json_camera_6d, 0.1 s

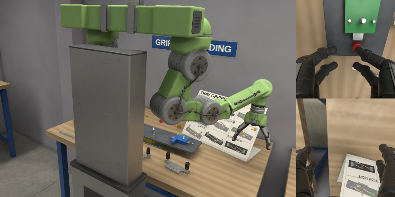R 480 199 1114, -4 95 32, -88 -18 43, 126, tips 18 -74 147, 18 74 147, -18 74 147, -18 -74 147. L -175 106 1544, -4 95 32, -54 24 -80, 34, tips 19 25 146, 18 -25 146, -18 -25 147, -18 24 147. Base. Camera 1534, 4 -95 -32
{"right": {"position": [0.480, 0.199, 1.114], "rotation": [-0.464, 0.264, -0.845, -0.885, -0.183, 0.428], "gripper": 0.126, "thumb": [0.018, -0.074, 0.147], "index": [0.018, 0.074, 0.147], "middle": [-0.018, 0.074, 0.147], "ring": [-0.018, -0.074, 0.147]}, "left": {"position": [-0.175, 0.106, 1.544], "rotation": [0.838, 0.206, -0.506, -0.545, 0.245, -0.802], "gripper": 0.034, "thumb": [0.019, 0.025, 0.146], "index": [0.018, -0.025, 0.146], "middle": [-0.018, -0.025, 0.147], "ring": [-0.018, 0.024, 0.147]}, "base": [0.000, 0.000, 0.000]}

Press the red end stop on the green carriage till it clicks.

{"right": {"position": [0.480, 0.199, 1.113], "rotation": [-0.464, 0.264, -0.846, -0.885, -0.182, 0.429], "gripper": 0.126, "thumb": [0.018, -0.074, 0.147], "index": [0.018, 0.074, 0.147], "middle": [-0.018, 0.074, 0.147], "ring": [-0.018, -0.074, 0.147]}, "left": {"position": [-0.176, 0.114, 1.545], "rotation": [0.838, 0.207, -0.505, -0.544, 0.247, -0.802], "gripper": 0.033, "thumb": [0.019, 0.025, 0.147], "index": [0.018, -0.024, 0.146], "middle": [-0.018, -0.025, 0.147], "ring": [-0.018, 0.024, 0.147]}, "base": [0.000, 0.000, 0.000]}
